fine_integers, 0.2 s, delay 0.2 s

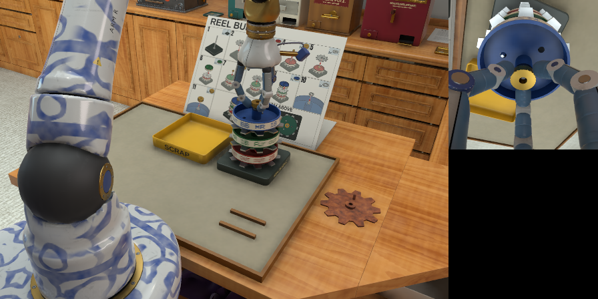R 560 28 178, 0 0 -100, -100 7 0, 23, tips 0 -20 147, 17 10 147, -17 9 147. Base. Camera -165 -411 572, 69 50 -53, 59 -80 1
56014,2787,17756,-21458,22937,-91,2313,0,-1962,14730,1718,1022,14705,-1657,947,14708,0,0,0

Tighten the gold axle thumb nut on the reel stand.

55986,2798,17753,-28792,12531,-79,3050,0,-2375,14609,2041,1233,14591,-2053,1197,14586,-4,-2,1
